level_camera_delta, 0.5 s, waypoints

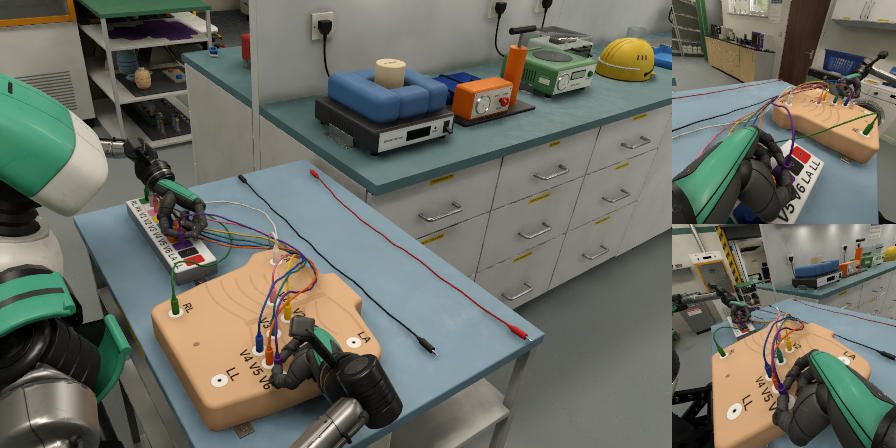R -58 607 564, -70 68 20, 25 -2 97, 1, tips 18 35 107, 18 58 108, 7 45 63, -10 43 56, -22 42 51. L -279 635 917, 3 67 -74, -100 5 0, 1, tips 19 -35 107, 18 -58 108, 7 -45 62, -10 -43 56, -22 -42 51. Base. Camera 1523, 3 53 84, 100 -5 0

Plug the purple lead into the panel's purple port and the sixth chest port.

R502501499499500498499t501511494i502490494m500500499r500500500l501499500 L500502499500500500499t501480488i504518488m500500500r500501500l500500500 B500500500
